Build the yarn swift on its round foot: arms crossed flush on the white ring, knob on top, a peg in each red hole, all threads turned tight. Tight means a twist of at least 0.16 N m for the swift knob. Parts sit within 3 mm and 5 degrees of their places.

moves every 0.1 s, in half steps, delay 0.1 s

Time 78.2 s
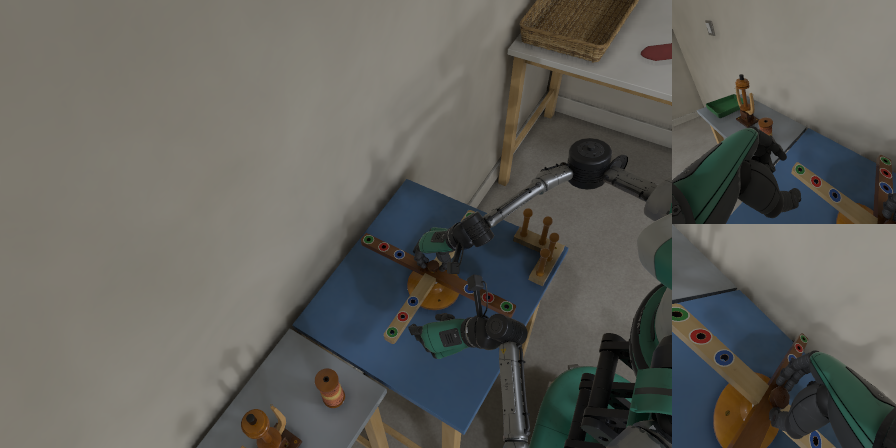C553 R518823444501600502407501536031t515523624i524570626m506570626r490541562l478539557e615774477 L509794389479577561594500533028t516483625i516423626m507457574r490460566l479461559e546770284

R500498500498398502500r500500502l500500502
R498494502498400502500r500500502
R498496500496400501500l501500501
R498496498496398501500r500499501
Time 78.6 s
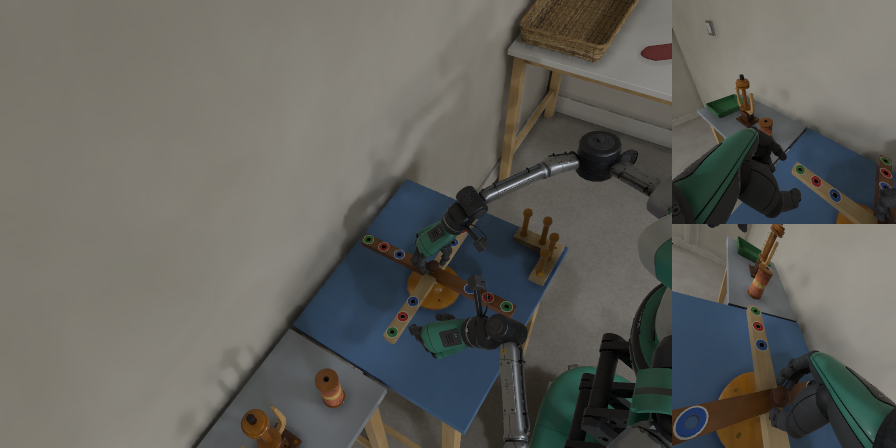C553 R518823444501600502406502465031t515523624i524570626m506570626r490541565l478539559e619774480 L509794389479577560594500533028t516483625i516423626m507457574r490460566l479461559e546770284

R500500498498396502500t500503500i500496500m500496500
R498500498500394502500t500505500i500494500m500494500e427500439
R498500498500396502500t500505500
R498498498498420502500t500499500i500494500m500494500
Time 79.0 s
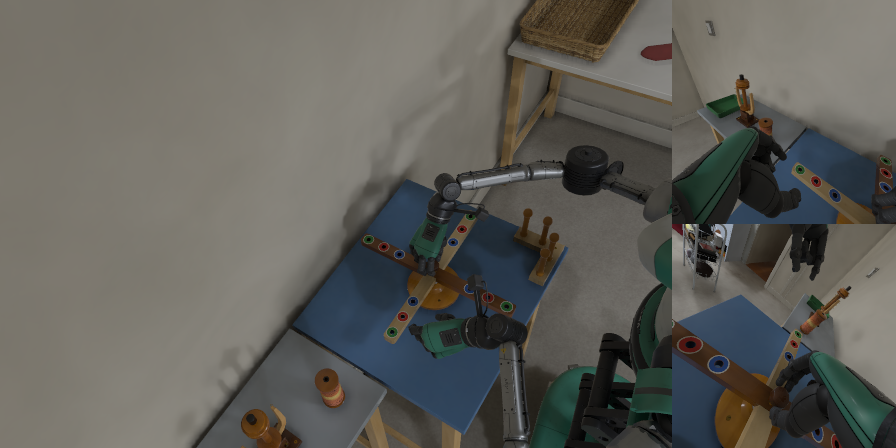C553 R518823444500600502451502413026t515525624i524567626m506566626r490540566l479539560e609777472 L509794389479577560594500533028t516483625i516423626m507457574r490460566l479461559e546770284

R500500498498454500500t500503499i499497499m500499499
R500500500502508500500t500511497i499496498m500497498r500500499l500500499
R502498502504558499500t501519495i499495498m500496497r500500497l500500497
R503498503502590498500t501521494i499493498m500493497e582508584
